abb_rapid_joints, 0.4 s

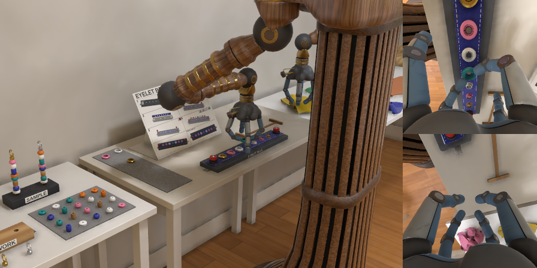R joints 107 90 -122 137 65 -69 103, 318 -497 146, 0 0 -100, 37 -93 0, 42, tips 0 -31 179, 31 1 179, 0 31 179, -31 0 179. L joints 19 55 -108 118 52 -93 -37, 366 -88 60, 0 1 -100, 78 62 0, 29, tips 0 25 163, 115 0 177, 0 -24 163, -118 0 177. Torso joints 480. Base. Camera -725 1727 942, 55 -75 -38, -81 -59 1
T_ROB_R: MoveAbsJ [106.9,90.3,-122.2,137.3,65.0,-68.7,103.4], vmax, fine, tool0;
T_ROB_R: g_MoveTo 41.6;
T_ROB_R: Set_thumb [0.0,-30.5,178.5];
T_ROB_R: Set_index [30.6,0.5,178.6];
T_ROB_R: Set_middle [0.1,30.7,178.6];
T_ROB_R: Set_ring [-30.5,0.1,179.0];
T_ROB_L: MoveAbsJ [19.1,55.3,-108.3,118.2,51.5,-92.7,-37.4], vmax, fine, tool0;
T_ROB_L: g_MoveTo 28.9;
T_ROB_L: Set_thumb [0.0,24.6,163.3];
T_ROB_L: Set_index [115.2,0.0,177.0];
T_ROB_L: Set_middle [0.2,-23.9,163.1];
T_ROB_L: Set_ring [-117.9,0.1,176.6];
Set_torso [479.8];
Set_base [0.0,0.0,0.0];

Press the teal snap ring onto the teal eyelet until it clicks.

T_ROB_R: g_MoveTo 41.2;
T_ROB_R: Set_thumb [0.0,-29.8,178.5];
T_ROB_R: Set_index [31.5,1.0,179.0];
T_ROB_R: Set_middle [0.2,30.8,178.6];
T_ROB_R: Set_ring [-30.1,0.2,178.9];
T_ROB_L: MoveAbsJ [17.3,54.1,-108.5,116.2,50.2,-91.7,-37.2], vmax, fine, tool0;
T_ROB_L: g_MoveTo 14.4;
T_ROB_L: Set_thumb [0.0,17.8,159.1];
T_ROB_L: Set_middle [0.0,-13.9,157.0];
T_ROB_L: Set_ring [-117.5,0.1,176.8];
Set_base [0.1,0.1,0.0];
